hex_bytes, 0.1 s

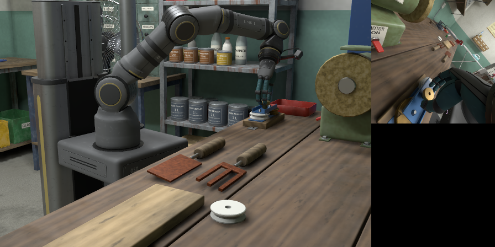R 234 243 1246, 0 100 0, -47 0 -88, 33, tips 13 16 104, 18 62 105, 3 62 105. Base. Camera 312, 0 25 97, 100 0 0

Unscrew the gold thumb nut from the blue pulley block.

7FC802813800800800BE98008408008007B38008007C0800800800800
